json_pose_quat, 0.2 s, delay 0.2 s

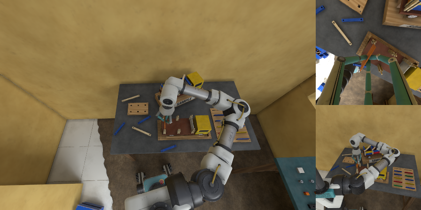R 432 -161 992, 0 2 -100, -23 -97 -2, 1, tips 0 -9 200, 5 3 199, -5 3 199. Base. Camera 102 -25 1816, 48 -13 -87, -26 -97 0
{"arm": {"position": [0.432, -0.161, 0.992], "rotation": [0.009, -0.993, 0.116, 0.000], "gripper": 0.001, "thumb": [0.000, -0.009, 0.200], "index": [0.005, 0.003, 0.199], "middle": [-0.005, 0.003, 0.199]}, "base": [0.000, 0.000, 0.000]}

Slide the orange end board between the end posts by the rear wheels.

{"arm": {"position": [0.431, -0.161, 0.981], "thumb": [0.000, 0.003, 0.195], "index": [-0.003, -0.008, 0.194], "middle": [0.003, -0.008, 0.194]}}
